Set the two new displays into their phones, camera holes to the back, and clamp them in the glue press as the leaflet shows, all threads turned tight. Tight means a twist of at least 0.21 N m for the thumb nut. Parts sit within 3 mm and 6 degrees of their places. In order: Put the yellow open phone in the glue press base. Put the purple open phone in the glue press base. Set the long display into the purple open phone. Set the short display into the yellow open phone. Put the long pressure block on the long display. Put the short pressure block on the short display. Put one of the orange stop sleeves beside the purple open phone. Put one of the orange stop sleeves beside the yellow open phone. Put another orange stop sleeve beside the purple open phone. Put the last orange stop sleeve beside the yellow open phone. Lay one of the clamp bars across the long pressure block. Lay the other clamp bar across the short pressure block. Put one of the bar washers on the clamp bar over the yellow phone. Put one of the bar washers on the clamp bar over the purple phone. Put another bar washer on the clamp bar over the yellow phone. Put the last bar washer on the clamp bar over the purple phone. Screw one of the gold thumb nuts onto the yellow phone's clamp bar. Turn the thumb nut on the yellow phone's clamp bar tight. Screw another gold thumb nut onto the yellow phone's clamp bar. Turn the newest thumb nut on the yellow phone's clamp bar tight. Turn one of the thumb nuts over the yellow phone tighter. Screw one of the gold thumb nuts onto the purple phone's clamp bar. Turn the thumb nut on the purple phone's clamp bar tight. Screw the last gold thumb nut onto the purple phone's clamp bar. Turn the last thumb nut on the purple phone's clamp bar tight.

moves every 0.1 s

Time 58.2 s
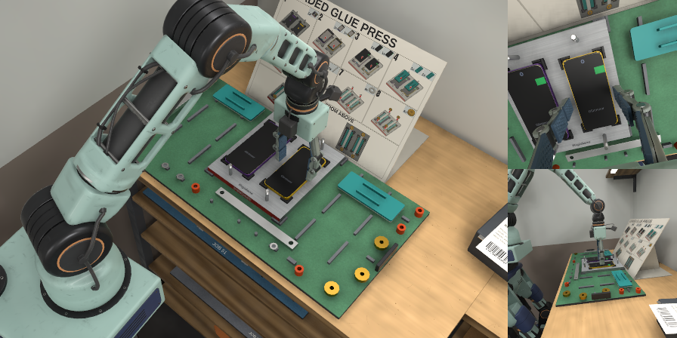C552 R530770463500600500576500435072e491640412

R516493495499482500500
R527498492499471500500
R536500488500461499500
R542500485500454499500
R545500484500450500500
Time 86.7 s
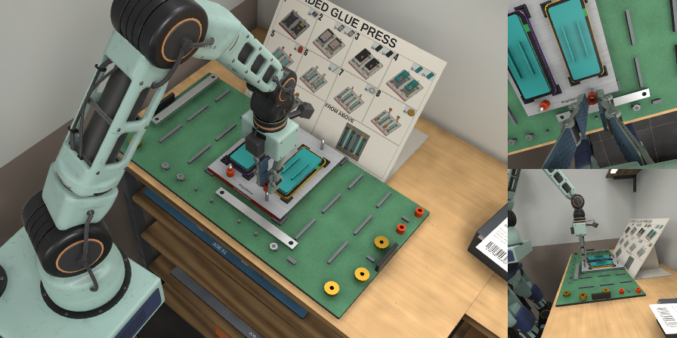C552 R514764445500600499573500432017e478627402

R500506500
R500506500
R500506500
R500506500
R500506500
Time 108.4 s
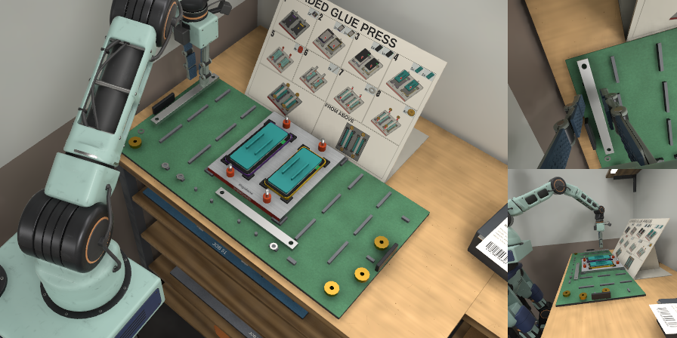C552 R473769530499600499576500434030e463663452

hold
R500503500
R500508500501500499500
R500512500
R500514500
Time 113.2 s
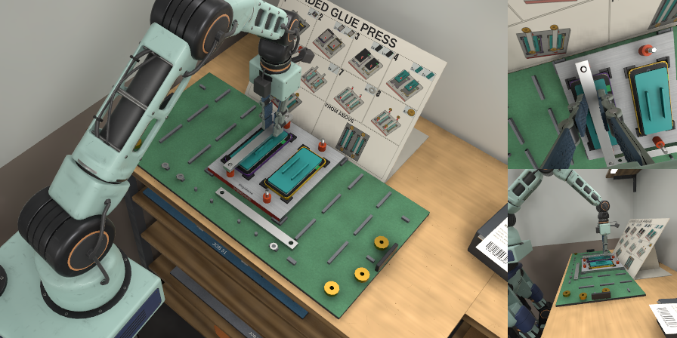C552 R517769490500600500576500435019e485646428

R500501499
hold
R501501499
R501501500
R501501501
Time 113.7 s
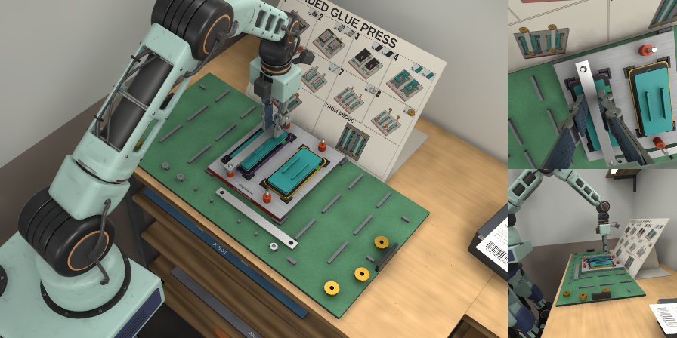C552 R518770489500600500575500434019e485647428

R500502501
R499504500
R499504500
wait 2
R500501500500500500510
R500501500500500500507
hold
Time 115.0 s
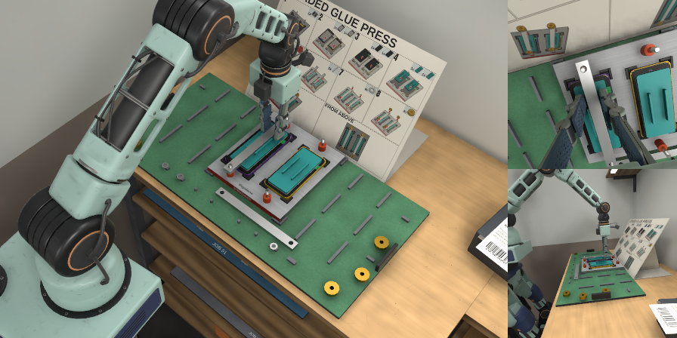C552 R517771489500600500575500434027e485647428

R499487497500503500500
R497490492500508500500
R493495483500516500500
R488499471500527500500
R485499460500538500500
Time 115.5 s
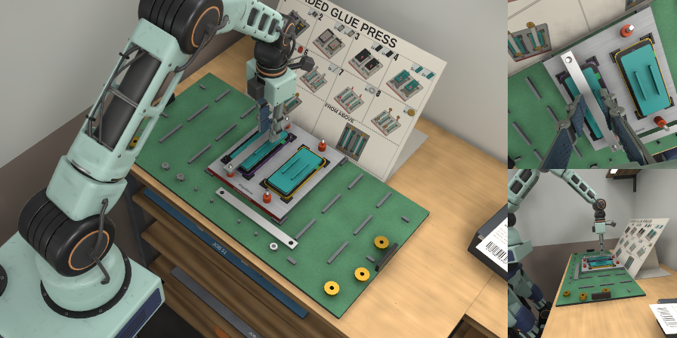C552 R515766482500600500557500418027e480640424

R482499452500546500500
R480500448500550500500
R479501447500552500500
R481504450499549500500
R483509455499544501500
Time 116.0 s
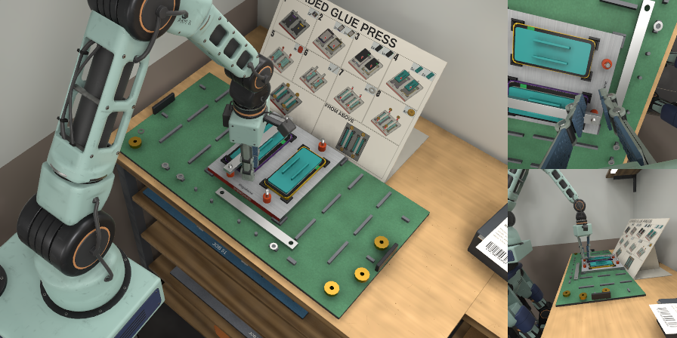C552 R504767454501600501468501405027e467628415

R486511464499535501500
R491510476499523500500
R495507487499513500500
R498503494
R500500499500501500500
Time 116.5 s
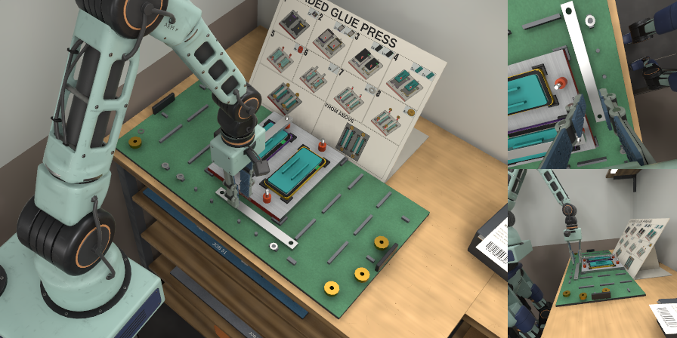C552 R500771443501600500434500425027e465626414

hold
hold
R500506500
R500511500499500501500
R500514500
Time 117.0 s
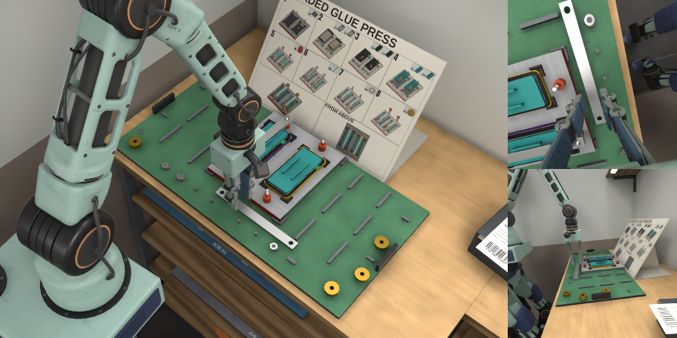C552 R500773442500600499433500425027e466627416

R500513500
R500511500
R500507500
hold
R500501500
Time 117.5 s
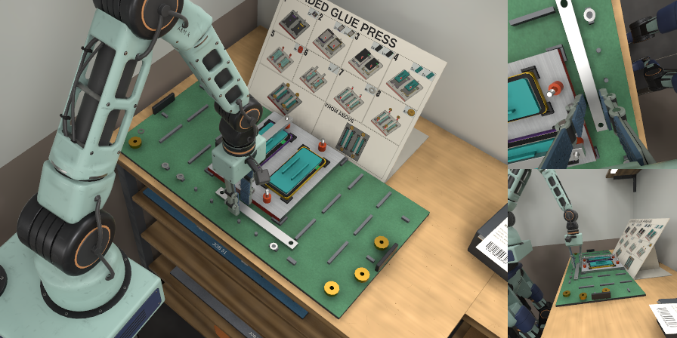C552 R500778443500600499433499425027e469630418

hold
hold
R500501500500500500483
hold
hold
hold
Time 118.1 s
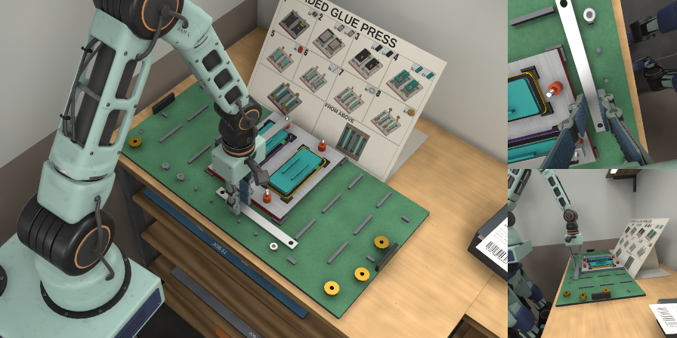C552 R500778443500600499434500425020e469630419

R500493500
R500482500
R501471500500498500500
R503465501500494500500
R507471503500488500500
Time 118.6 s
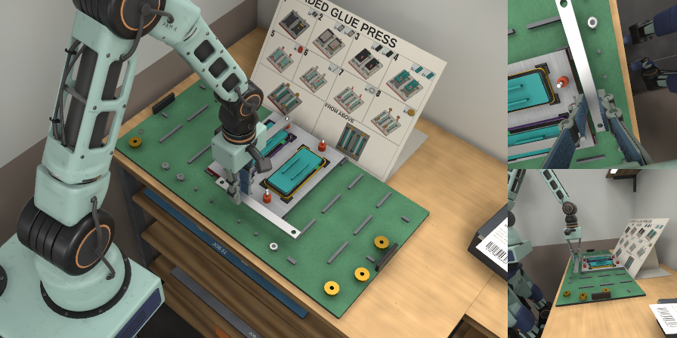C552 R500767443500600500437500423019e463624412

R511485505499481500500
R514496508499474500500e512503497
R516500509500469500500
R517500509500466500500
R517500510500466500500
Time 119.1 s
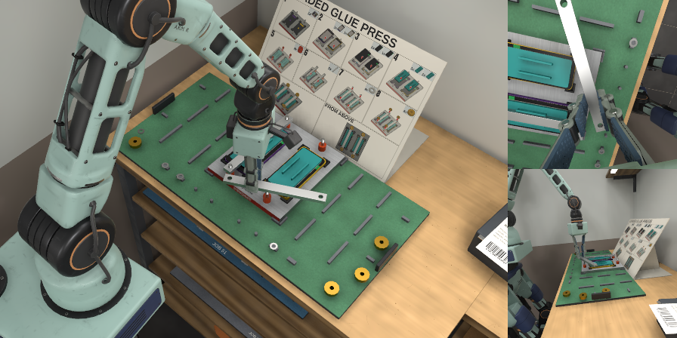C552 R508763447500600499483499402019e468625409

R517500510500467500500
R517500509500466499500
R517500509500466499500
R517500509500466500500
R517500509501468500500
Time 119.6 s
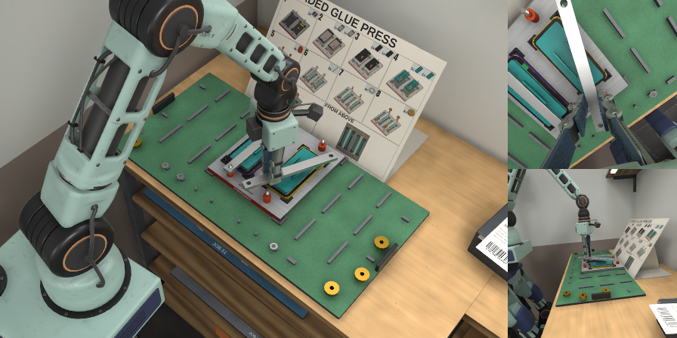C552 R517764452500600499546499411019e477629409

R515501508501471499500
R511501506500477499500
R507500504500485499500
R504500502500493500500
R502500501501497500500
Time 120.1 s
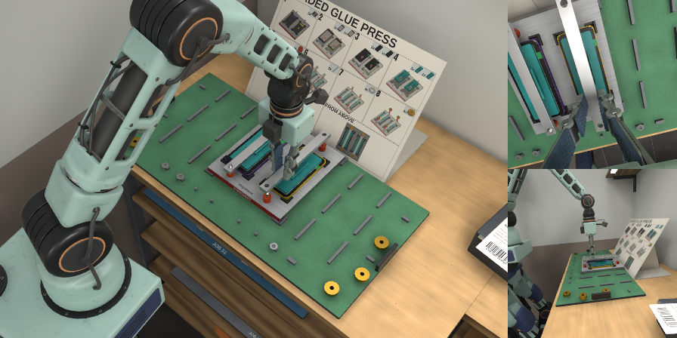C552 R522764455501600500575499433019e482632408

hold
hold
hold
R500500500
R500502499
R500504499
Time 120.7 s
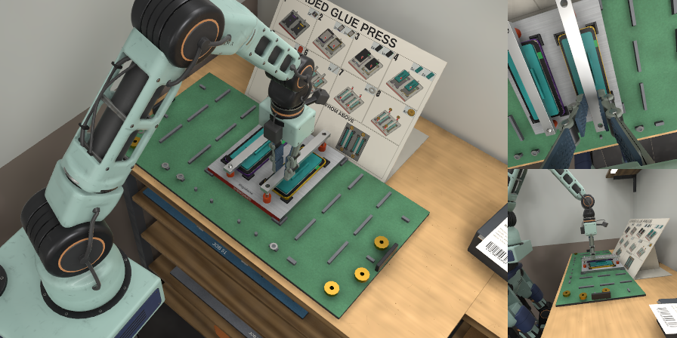C552 R522765455500600500575500434019e483632408

R500505500
R500505500
R500504500
R499504500
R499504500
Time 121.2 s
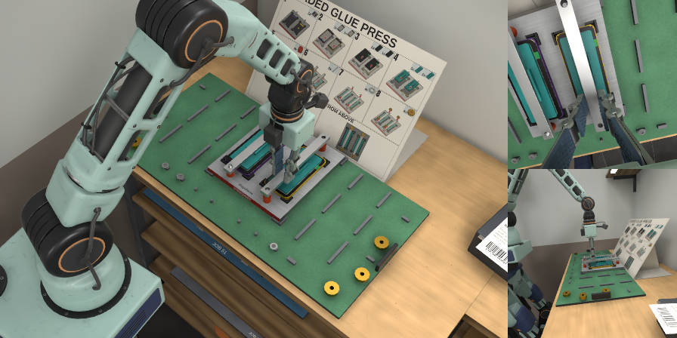C552 R522767455500600500575500434019e484633409

R500504500
R500502500
R500501500
hold
R500501499
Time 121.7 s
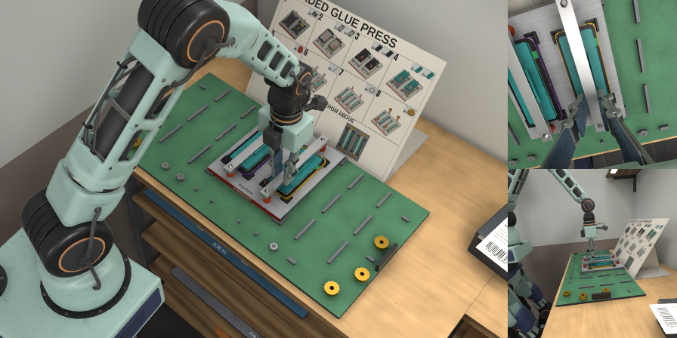C552 R522769455501600500575500434019e484634410

R501501499
R501501500
R501501501
R500502501
R499504500
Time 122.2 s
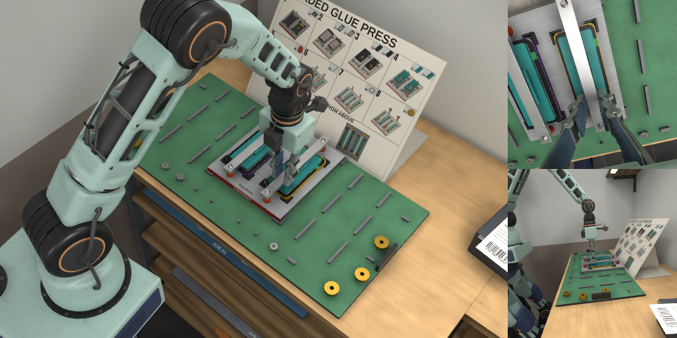C552 R523770455500600500575500434019e485634410

R499504500
hold
R500500500
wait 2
R500501500500500500510
R500501500499500500507
R500500500
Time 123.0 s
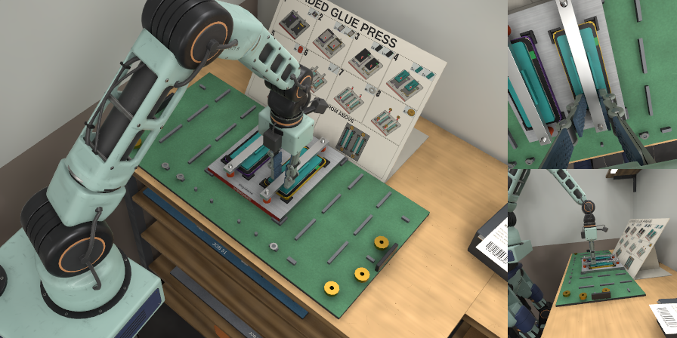C552 R522771455500600500575500434024e485635411

hold
R500494500
R500486500
R500483498501503500500
R500486493500507500500
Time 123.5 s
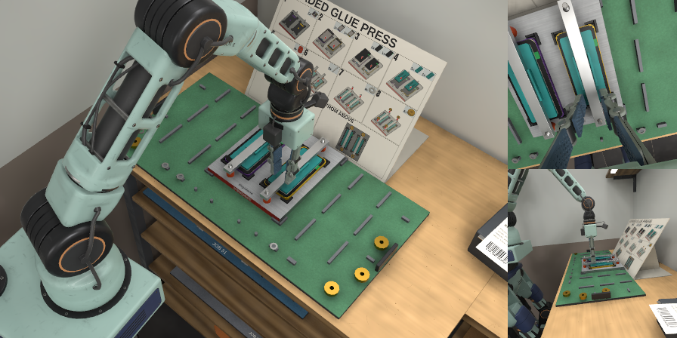C552 R522766455501600500574500433027e483632409

R498492485500516500500
R496497476500526500500
R495499467500535500500
R495500462500542500500
R495501459500545501500
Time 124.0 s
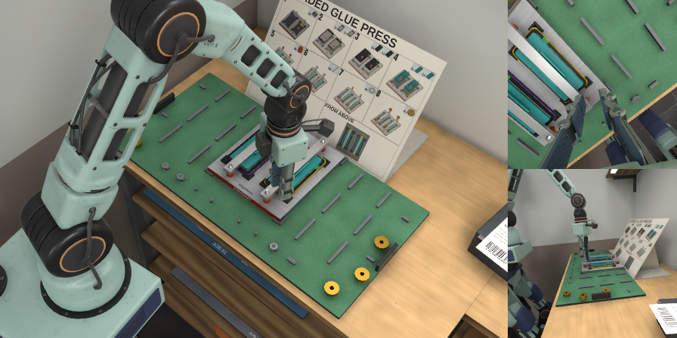C552 R520764440501600500528500404027e476627404

R494502457500546501500
R495506459500544500500
R495513465500539500500
R496516472499530501500
R498514482499519501500
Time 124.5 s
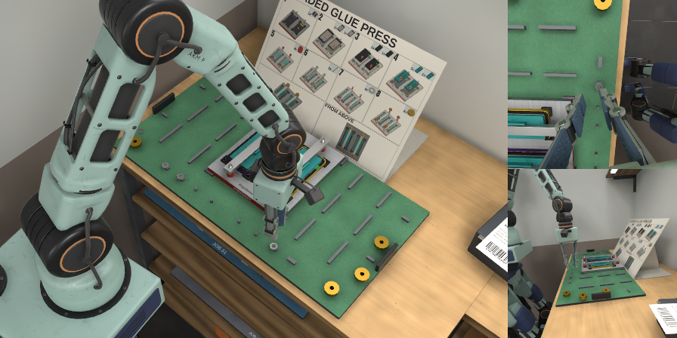C552 R518769420500600500454500411027e474625401

R499509490499511500500
hold
hold
hold
R500505500500500500497
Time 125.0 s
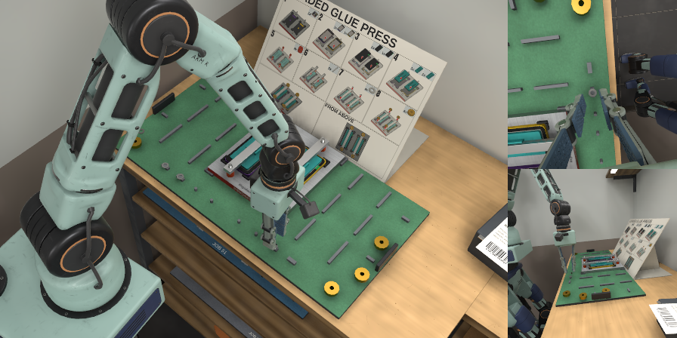C552 R517771418500600499446499416027e475626402

R499511500
R499514500
R500514500
R500511500
R500508500
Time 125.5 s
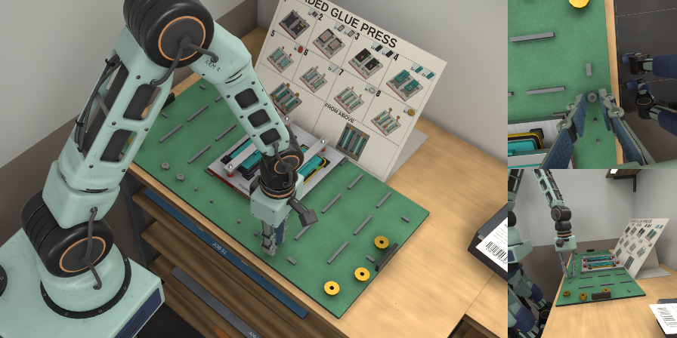C552 R517777418500600499446499416024e480629405

hold
R500501500
hold
hold
R500500500500500500487
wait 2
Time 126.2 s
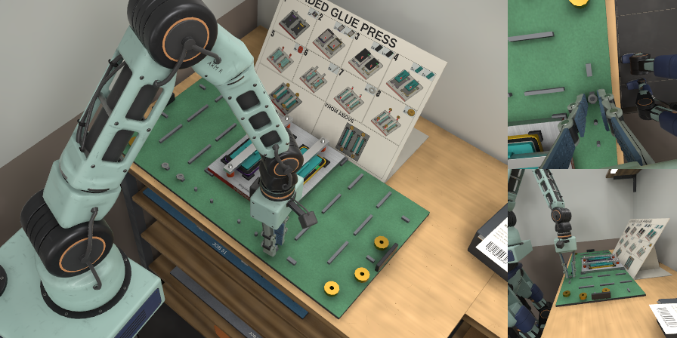C552 R517778417500600499446499416016e481630405

hold
hold
R500500500500500500495
R500494500
R500482500
R499473503e481486488
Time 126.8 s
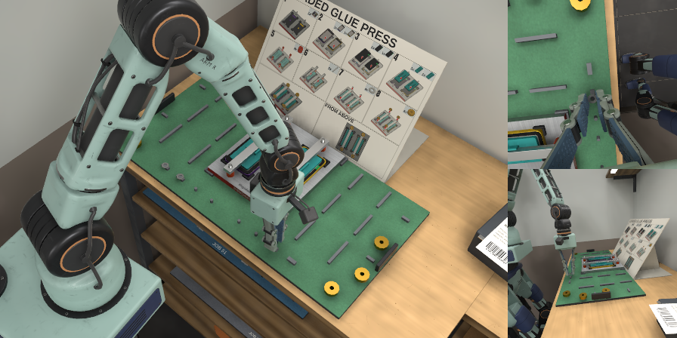C552 R517773418500600500446500416015e478628404

R499470509
R498477522
R496489537
R495498546
R494502548
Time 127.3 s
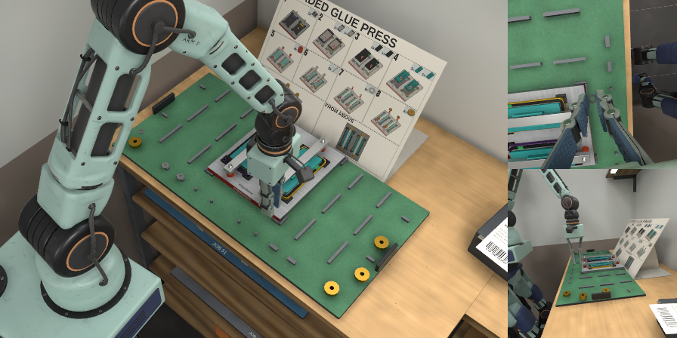C552 R516765432500600499446499416015e471625406

R495502541
R497501527
R498500514
R499500505
R499501501501500501500
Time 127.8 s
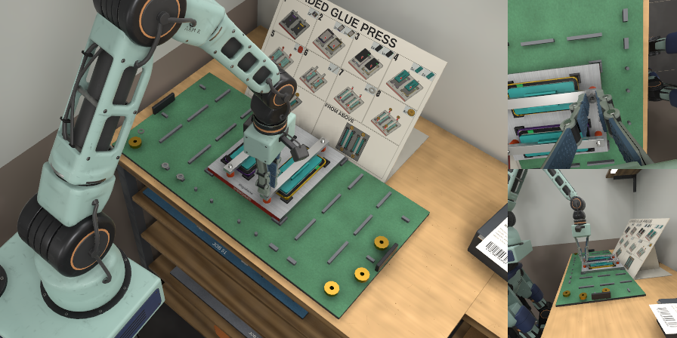C552 R514766445500600499446499416015e470628413

hold
R500500500
R500501500
R500503500
R500505499
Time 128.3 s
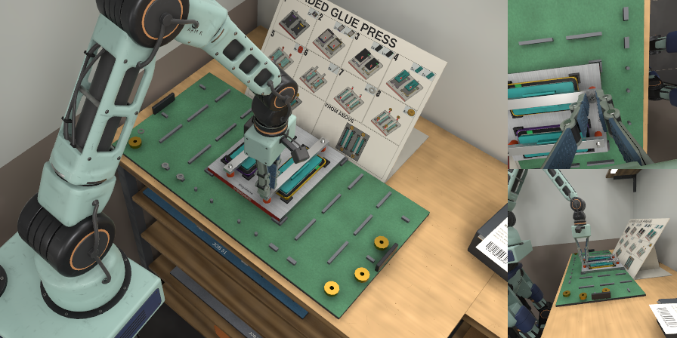C552 R514767445499600500446499416015e471628413

R500505499
R500505500
R500505501
R500504500
R500502500
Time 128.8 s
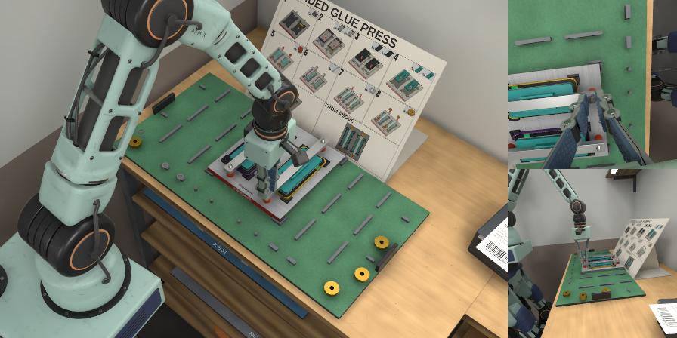C552 R514769445499600500446499416015e472629414

hold
hold
R500501500500500500510
R500501500500500500509
hold
hold
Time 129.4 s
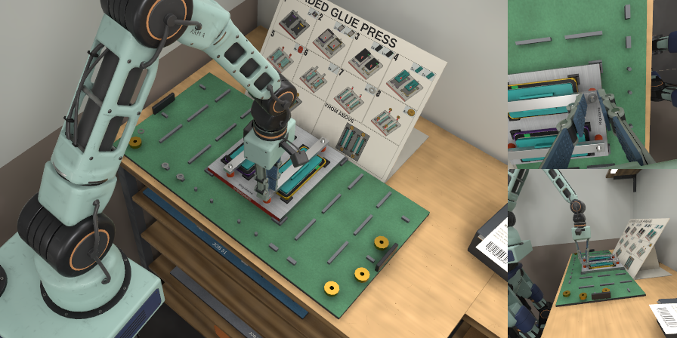C552 R514769445499600500446500416024e472629414

R500497500
R500489500
R497485501
R492489503
R481495506
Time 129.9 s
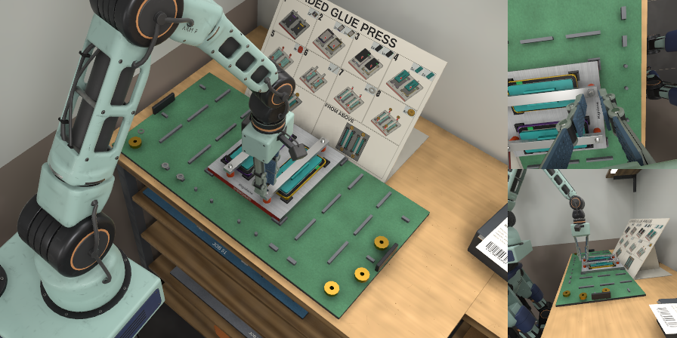C552 R512764446499600500446500416024e469627412

R469498511
R458499516
R450500519500501500500
R447501519
R446501519500501500500
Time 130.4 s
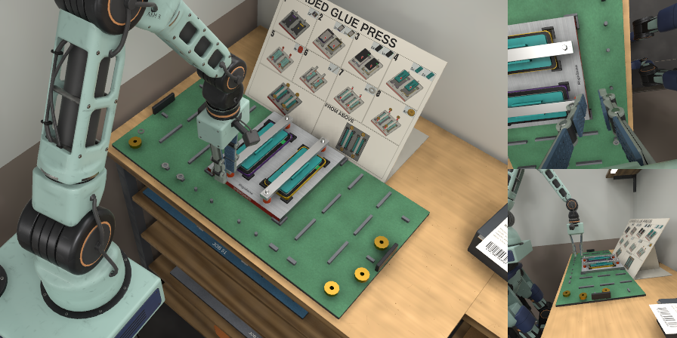C552 R489764454500600500445500416024e457624413

R449506518
R454513516
R464516512
R476514508
R487509505
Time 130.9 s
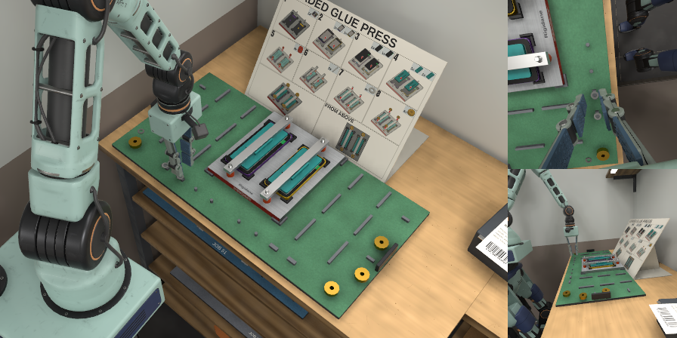C552 R468770461500600499444500417024e448626420

hold
hold
R501499500500501500500
hold
R500500500
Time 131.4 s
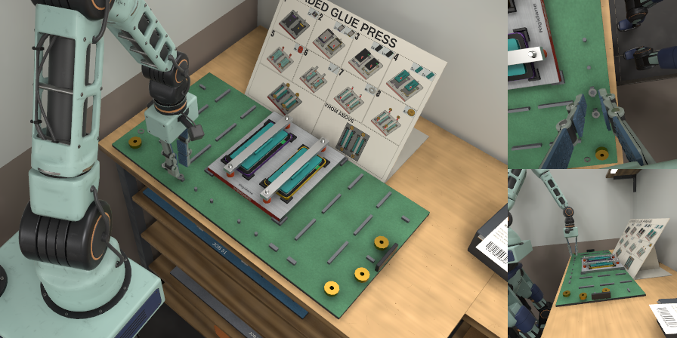C552 R466771462500600499444500417024e448626421

R500503500
R500508499
R501513500
R500514500
R500512500
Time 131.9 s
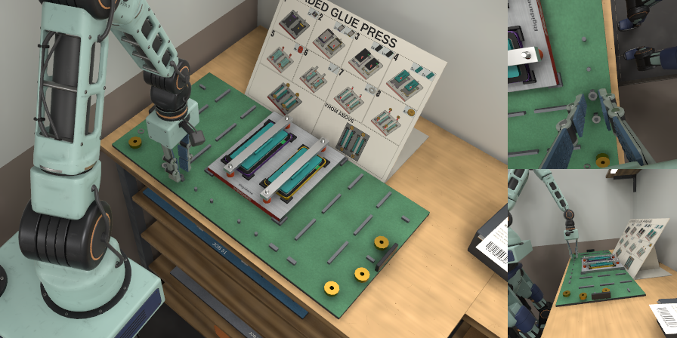C552 R467775462500600499444499417024e449629425

R500509500
R500506500
hold
hold
hold
R500500500500500500486
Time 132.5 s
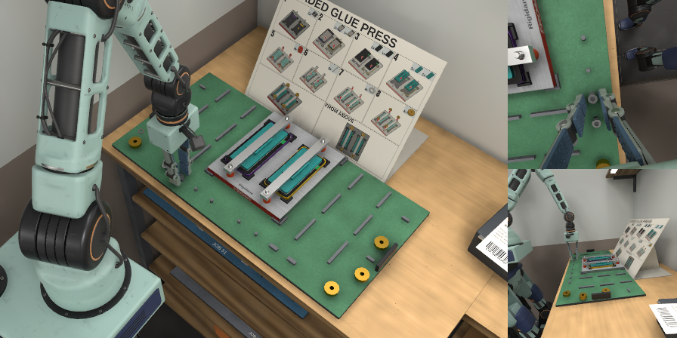C552 R467778462500600499444500417024e450630427

hold
hold
hold
R500494500
R500482500
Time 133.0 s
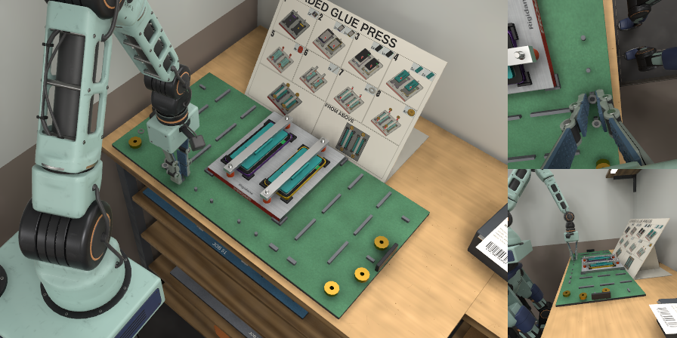C552 R467777462500600499444500417015e450630426

R504473500
R510470500
R522477500
R536490500e518500495
R546499501
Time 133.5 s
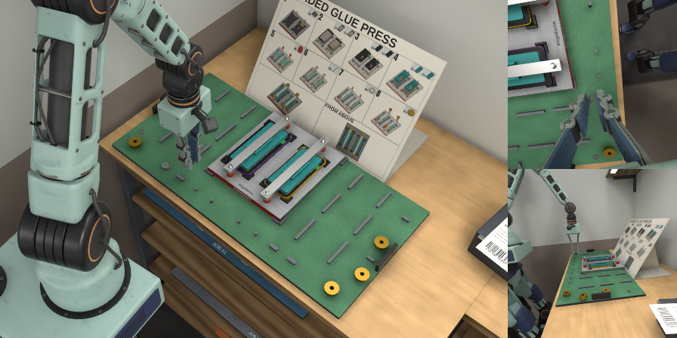C552 R476765462500600500444500417015e452625417

R549502501
R540502501
R527501500
R515500500
hold
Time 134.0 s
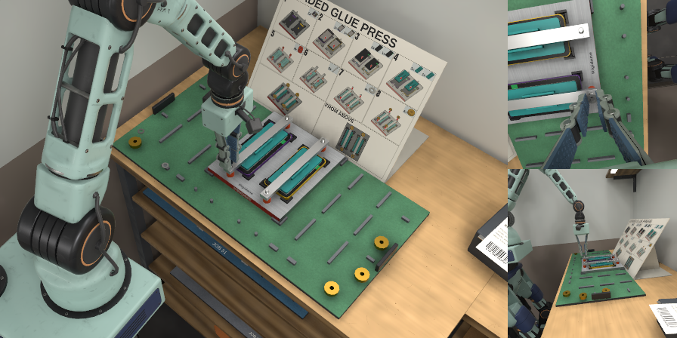C552 R494766462499600500444499417015e461628419

hold
hold
R500501500
R500503500
R500505500
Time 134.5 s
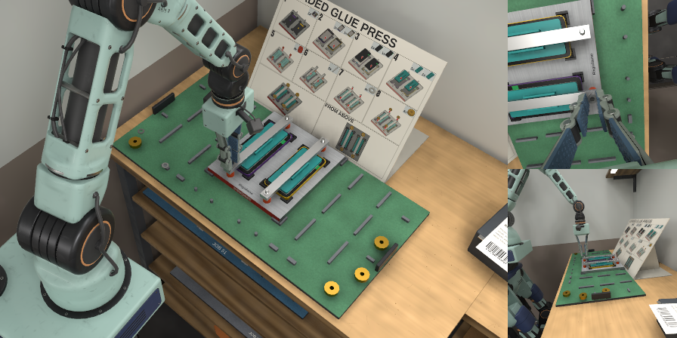C552 R494766462500600500444500417015e461628420

R500506500
R500505500
R500505500
R500504500
hold
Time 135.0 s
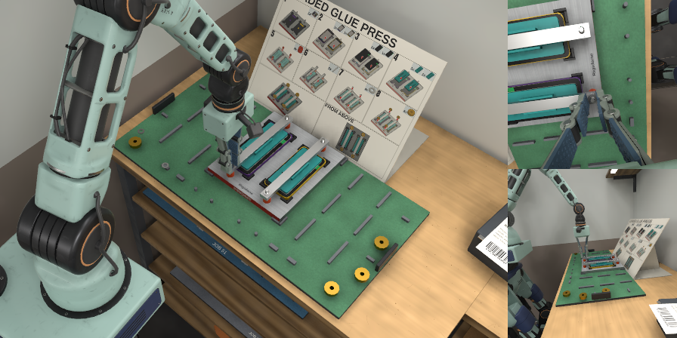C552 R494769462500600500444500417015e462629421

hold
R500501500500500500510
R500501500500500500509
hold
hold
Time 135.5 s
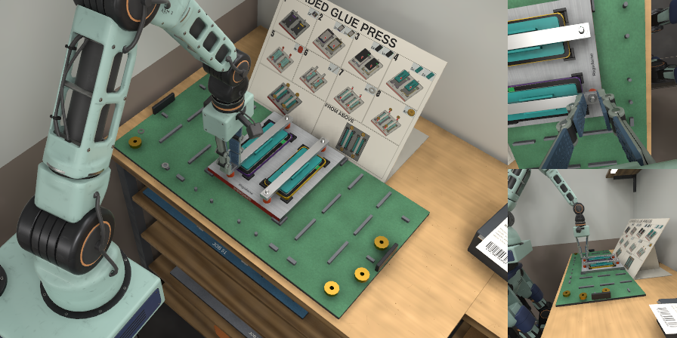C552 R494769462500600500444500417024e462629421

R500497500
R500489500
R497485501
R491488502500499500500
R480495504
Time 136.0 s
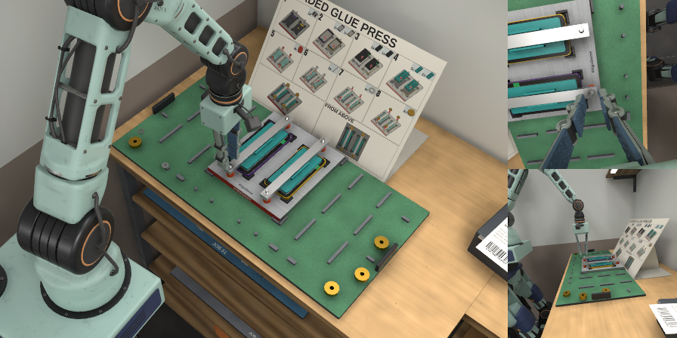C552 R493764463500600500444500417024e459627418

R468498507
R457500509500499500500
R449502510
R448506511500499500500
R453513509
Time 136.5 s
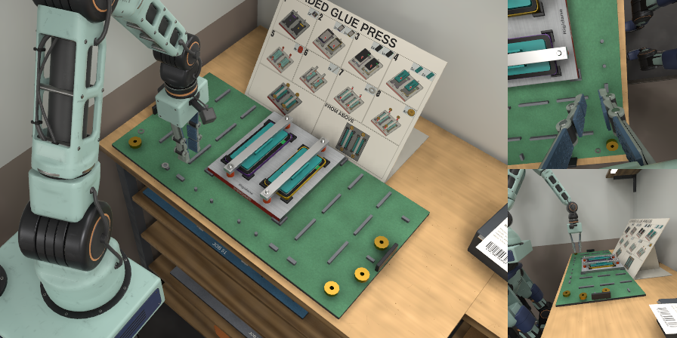C552 R469765467501600500446500416024e448625419

R463516507500499501500
R476514505
R488508503
R495503501
hold
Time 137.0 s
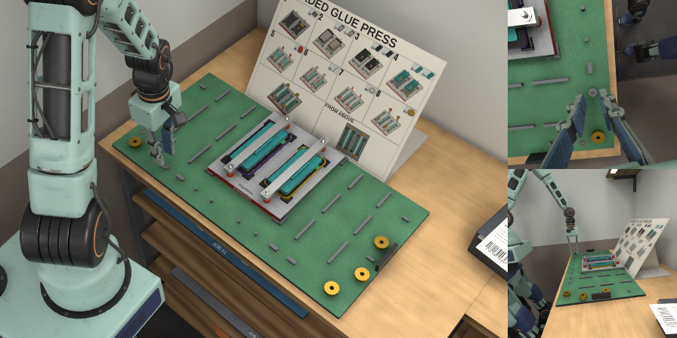C552 R458771470500600500446500416024e444628424

hold
hold
R500505500
R500511500
R500514500
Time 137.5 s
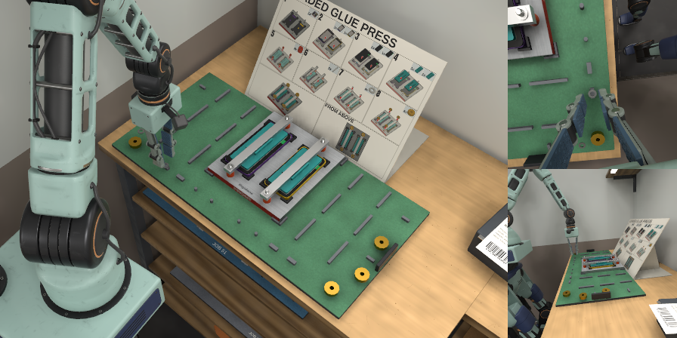C552 R458772470500600500446500416024e445629426

R500514500
R500511500
R500507500
R500504500
hold
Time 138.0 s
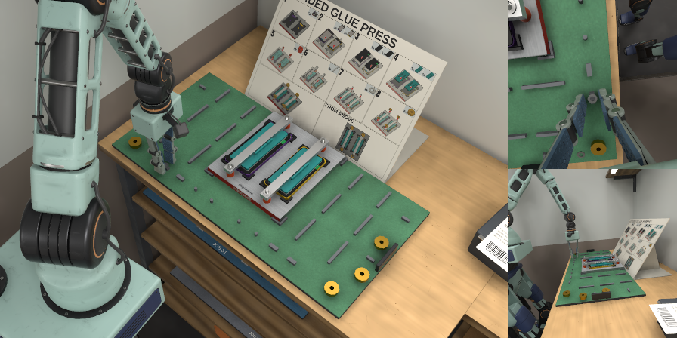C552 R458778470500600500446500416024e445632430

hold
hold
R500500500500500500486
hold
hold
hold
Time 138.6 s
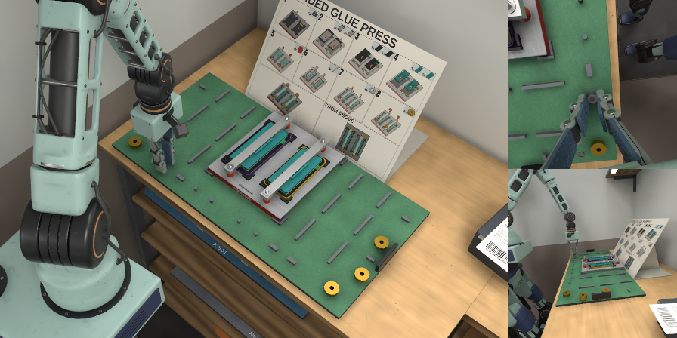C552 R458778470500600500446500416015e445632430

hold
R500500500500500500495
R500493499
R500482499
R504474500
R510470502
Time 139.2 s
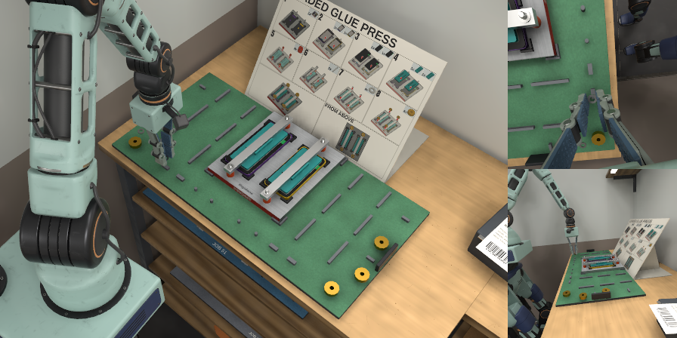C552 R459770470500600500446500416015e444628425

R520476503
R533489504
R545498507
R553501507
R557501507500500499500
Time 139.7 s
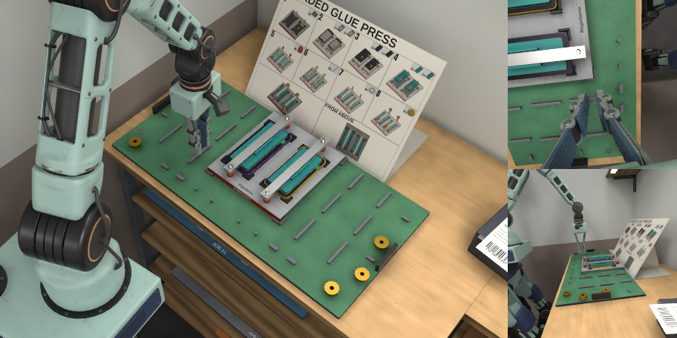C552 R478765472499600499446499416015e453628423

R558500508e529512507
R557500508
R558500507
R557501508
R557500508
